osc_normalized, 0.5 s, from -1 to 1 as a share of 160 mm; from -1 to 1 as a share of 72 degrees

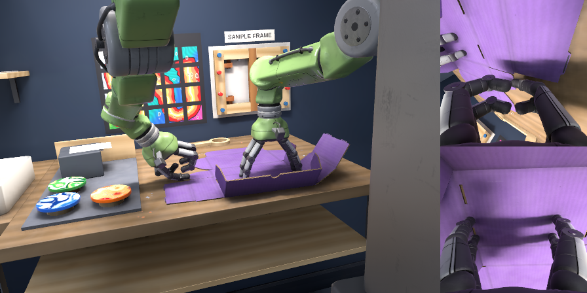R 584 -39 15, 1 0 -100, -2 100 0, 126, tips 18 -74 147, 18 74 147, -18 73 147, -18 -74 147. L 640 179 15, 27 -55 -79, 16 84 -52, 0, tips 0 2 147, 18 -11 108, -18 -11 108, -18 11 108. Base. Camera -223 229 320, 95 -16 -26, -18 -98 -6

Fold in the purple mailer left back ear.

[0.000, 0.000, 0.000, 0.000, 0.000, 0.000, -0.85, 0.000, 0.000, 0.000, 0.000, 0.011, -0.008, 0.000, 0.006, -0.004, 0.000, -0.007, -0.002, 0.002, -0.050, 0.173, -0.098, -0.002, -0.033, 1.00, 0.005, -0.006, 0.007, 0.000, 0.000, 0.000, 0.000, 0.000, 0.000, 0.000, 0.000, 0.000, 0.000, 0.000, 0.000]
